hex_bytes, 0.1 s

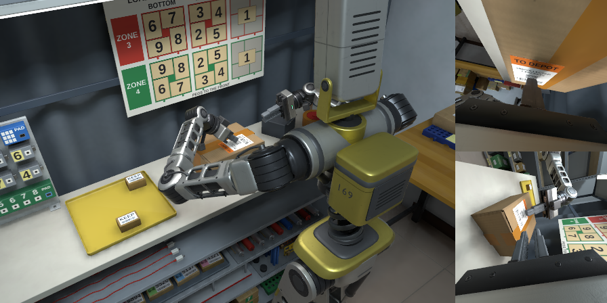R 123 720 1213, -86 26 -44, -21 -97 -14, 13. L 1 763 1135, 59 70 39, -55 0 84, 0. Base. Camera 890, -2 59 81, 100 3 0

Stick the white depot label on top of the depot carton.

800800800800800800E0E80E80280A800800800FF6800800800
